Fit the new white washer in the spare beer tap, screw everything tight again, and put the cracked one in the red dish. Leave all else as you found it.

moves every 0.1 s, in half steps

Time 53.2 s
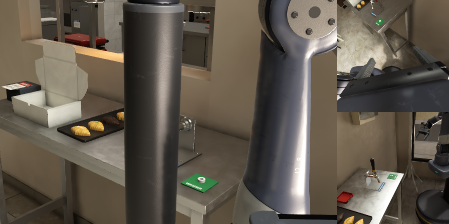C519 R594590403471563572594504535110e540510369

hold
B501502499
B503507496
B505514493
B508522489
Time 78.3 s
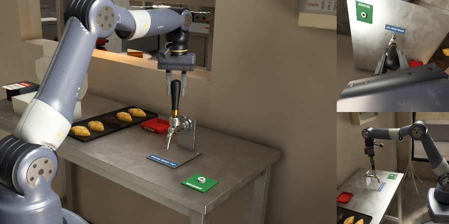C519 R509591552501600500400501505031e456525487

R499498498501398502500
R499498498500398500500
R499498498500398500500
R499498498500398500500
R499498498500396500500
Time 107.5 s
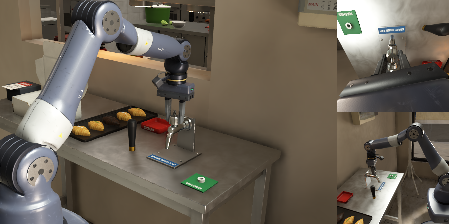C519 R509614552500600500406500534034e459528490

R501498497502396499500
R501498497502396499500
R501498497500396500500
R501498497499396498500
R501498497501396497500
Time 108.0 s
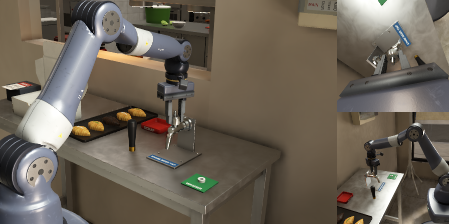C519 R509614552500600500419500441034e459528490

R501498497502398499500
R501498497502398499500
R499498498501398497500
R499498498501396497500
R499498498502396499500
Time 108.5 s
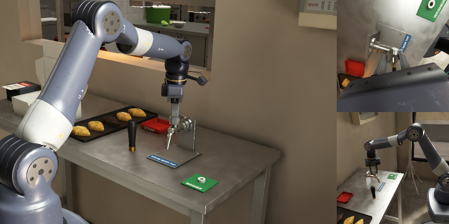C519 R509614552500600500503500400033e459528490

R499498498502396499500
R499498498502404499500
R499498498502440499500
R499498498502478499500
hold
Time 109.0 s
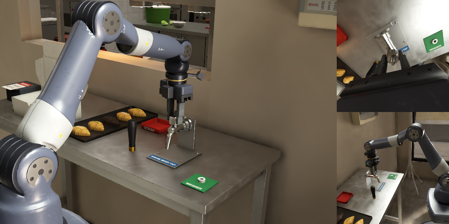C519 R509614552500600500564500423033e459528490

hold
R499498498502502499512
R499498498501512502500
R499498498501550502500
R501500497500588500500
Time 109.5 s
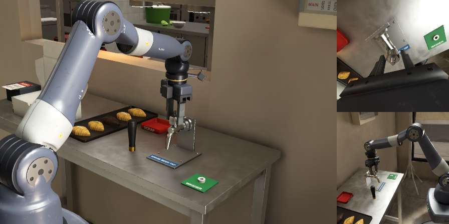C519 R509614552499600500550500413045e459528490

R501498497500606500500
R499498498500610500500
R499498498500610500500
R499500498500610500500
R499500498500610500500
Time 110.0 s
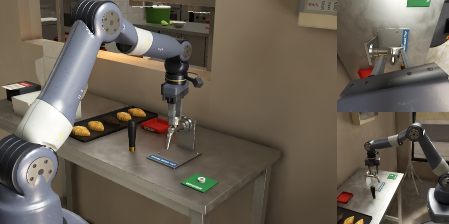C519 R509614552500600500452500412045e459528490

R499498498500610500500
R499498498500608500500
R499498498501610502500
R499498498501610502500
R501498497498610501500
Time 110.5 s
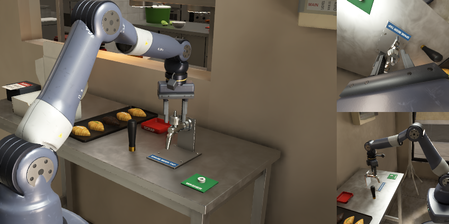C519 R509614552500600500400500497045e459528490

R499500498498610501500
R499500498500610500500
R499498498500608500500
R499498498501610502500
R499498498501610502500
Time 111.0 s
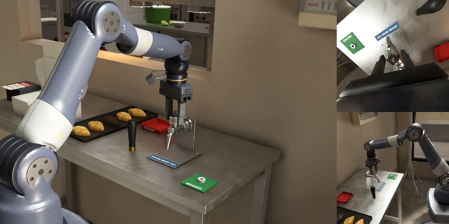C519 R509614552500600499446500584045e459528490

R501498497500610500500
R501498497500610500500
R499500498500610500500
R499498498500608500500
R499498498500610500500
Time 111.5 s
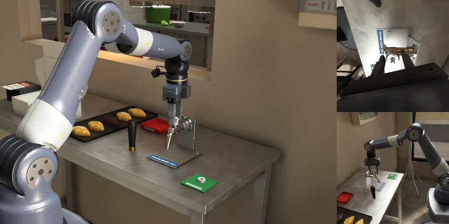C519 R509614552500600500546500589045e459528490

R499498498500610500500
R499500498500610500500
R499500498500610500500
R499498498501610502500
R499498498501608502500
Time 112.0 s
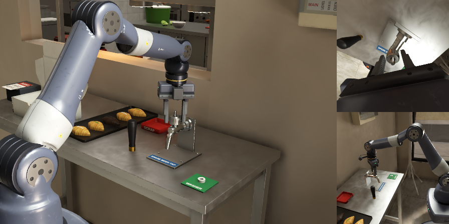C519 R509614552499600500600501505045e459528490

R501498497500602500460
R501498497500566500460
R499498498500526500460
R499498498500506500500
hold
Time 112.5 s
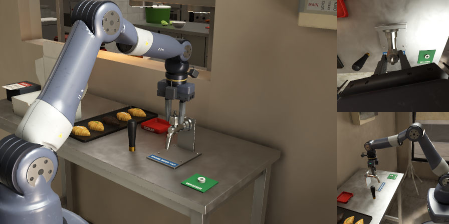C519 R509614552499600500590501456034e459528490

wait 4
R500498500
hold
hold
R500498500500456500500
R500498500500414500500
R500498500502398499500
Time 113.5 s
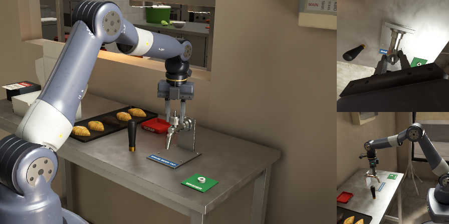C519 R509614552499600500600501496034e459529490

R500498500502396499500
R499498498502396499500
R499498498502396499500
R499498498500398500500
R499498498500398500500
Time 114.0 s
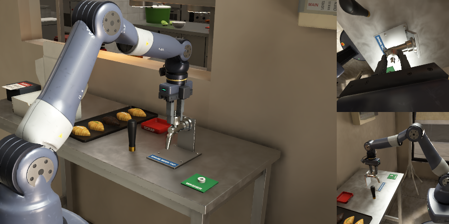C519 R509614552499600499559501581034e459528490

R499498498502396499500
R499498498502398499500
R499498498500398500500
R499498498500396500500
R499498498502396499500
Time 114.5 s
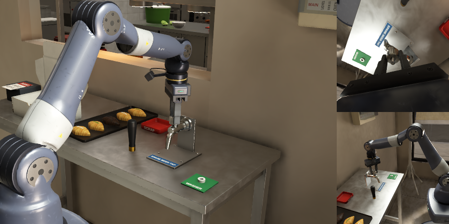C519 R509614552500600499466501594034e459528490

R499498498502396499500
R499498498502396499500
R499498498500398500500
R499498498500396500500
R500498500502396499500
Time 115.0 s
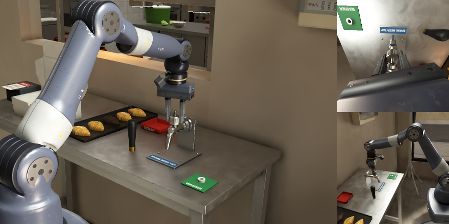C519 R509614552500600500403500524033e459528490

R500498500502396499500
R500498500502398499500
R500498500502398499500
R500498500502396499500
R499498498502396499500
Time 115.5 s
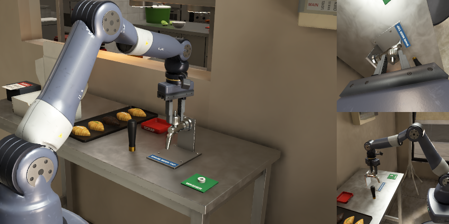C519 R509614552500600500425500433033e459528490

R499498498502396499500
R499498498502398499500
R499498498502398499500
R499498498502396499500
R499498498502396499500
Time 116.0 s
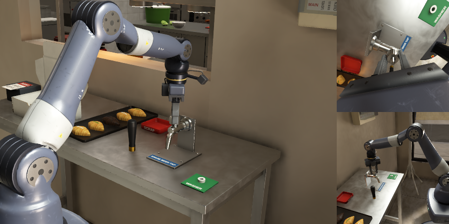C519 R509614552500600500513500401033e459528490

R499498498502396499500
R499498498502404499500
R499498498502440499500
hold
hold
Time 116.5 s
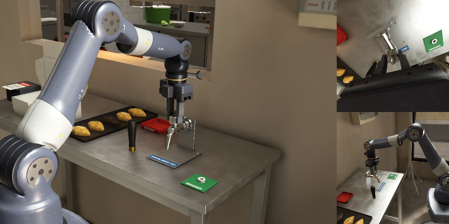C519 R509614552500600499564500423033e459528490

R499498498503500501500
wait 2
R499498498503502501512
R499498498503510501500
R499498498502540499500
R500500500500574500500
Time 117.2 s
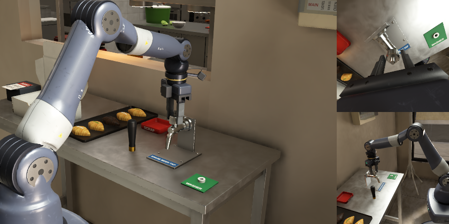C519 R509614552500600500546500411045e459528489

R500500500501588502500
R499498498501590502500
R499498498500592500500
R499498498500590500500
R501500497500590500500
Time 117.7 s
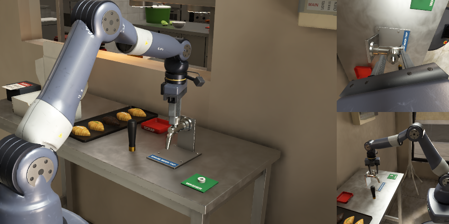C519 R509614552500600501463501407045e459528489

R501498497500592500500
R499498498498592501500
R499498498500584500460
R499500498500554500460
R499498498501522502460
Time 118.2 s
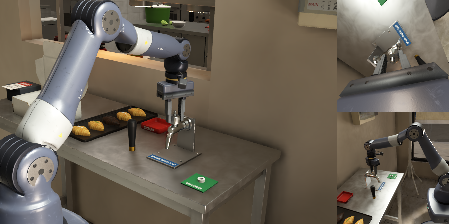C519 R509614552501600500413500451035e459528490

R499498498501504502465
R499498498500500500500
hold
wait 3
R499498498500460500500
R499498498500422500500
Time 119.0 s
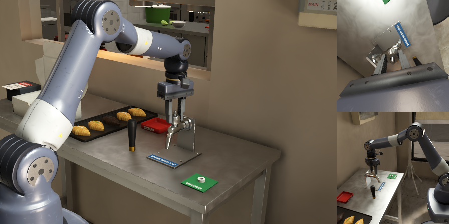C519 R509614552500600500424500435034e459528490

R499496498500408500500
R499496498500408500500
R499496498502408499500
R499494498502406499500
R500494500502406499500
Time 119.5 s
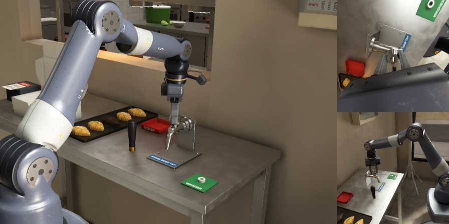C519 R509614552500600500501500400034e459528490

R500494500502408499500
R500494500502406499500
R500492500502412499500
R499494498502448499500
R499498498500482500500
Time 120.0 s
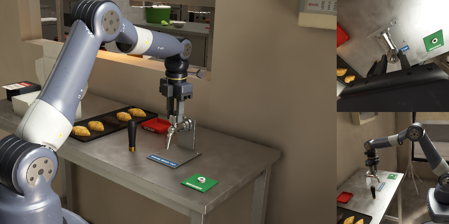C519 R509613552500600500564500423034e459528489

hold
hold
R499494498
R499488498
R499476498
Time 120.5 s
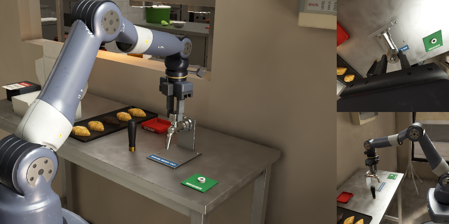C519 R509611552500600500564500423034e459528489

R499468498
R499462498
R501460497
R501466497
R499476498
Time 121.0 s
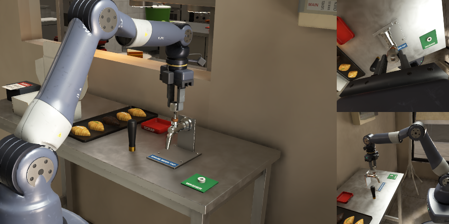C519 R509602552500600500564500423034e458526488

R499486498
hold
hold
R512490494500502500500
R528484488500506500500
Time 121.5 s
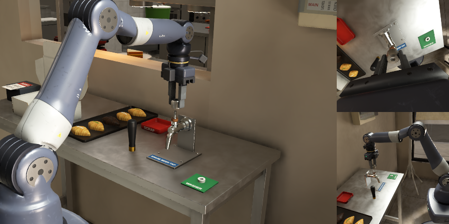C519 R511600552500600500563500422034e458526487

R551496480502510499500
R572514474502516499500
R582530471500518500500
R584544470500518500500
R577554471499516498500
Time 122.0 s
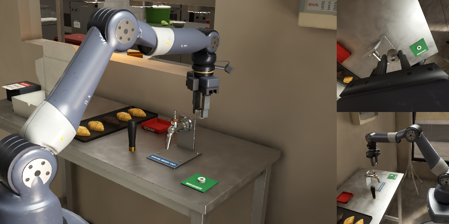C519 R531607545499600500551501414034e468532488

R571564472499514498500
R562572477500512500500
R555578480502512499500
R543582482501510497500
R529580487499506498500
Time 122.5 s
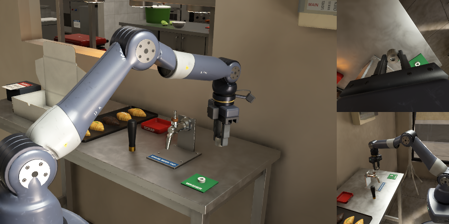C519 R546628539500600500541500409034e481544490

R516572492500504500500
R509558495
R503544496
R499532498
R497524499
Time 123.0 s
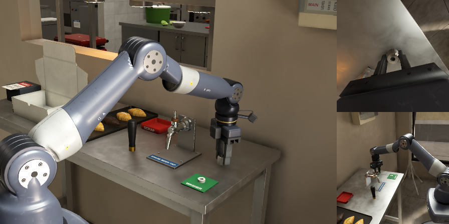C519 R548642539500600500540500408034e485550492

R499518498500502500500
R499510498
hold
hold
R499498498
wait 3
R499498498500500500512
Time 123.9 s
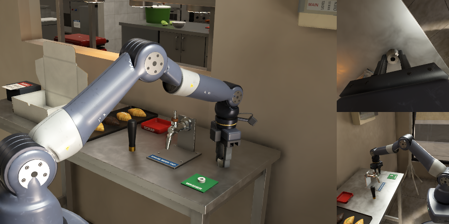C519 R548644539500600500539500408034e486551492

hold
hold
hold
R497492499500500500496
R497478499
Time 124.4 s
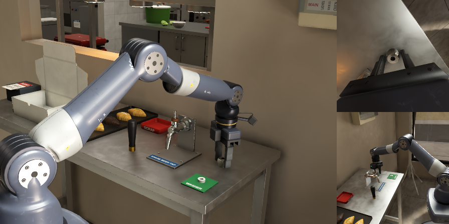C519 R548643539500600500539500408042e486551492

R497458499501498497500
R498434501503498494500
R495416503506498490500
R483406507507496487500
R472406510508494485500
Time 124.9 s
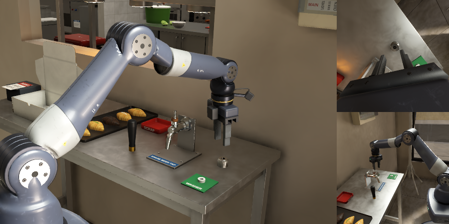C519 R545623540508600505542501409042e479540488

R460410514507492483500
R449416515508490485500
R439424521508488485500
R431434522508486485500
R423444524510484484500
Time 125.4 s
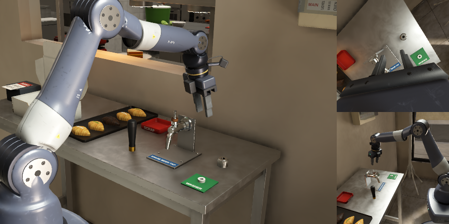C519 R529602546523596514552500415042e461525481

R419456526511482486500
R419472526510482488500
R427490524508484489500
R444512518507488492500
R463526510505492493500
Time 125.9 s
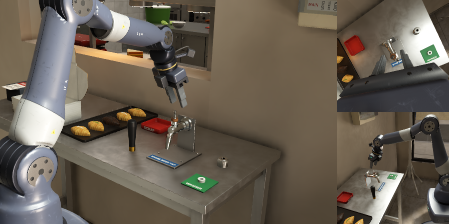C519 R511600552530592525564500423042e446517475

R484528504
R496522500502500499500
hold
hold
hold
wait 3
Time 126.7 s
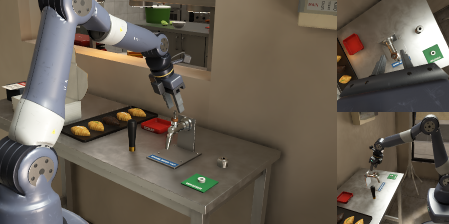C519 R510603553531591526564500423042e446517475

hold
hold
hold
R502500499
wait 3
R500518500
R500536500
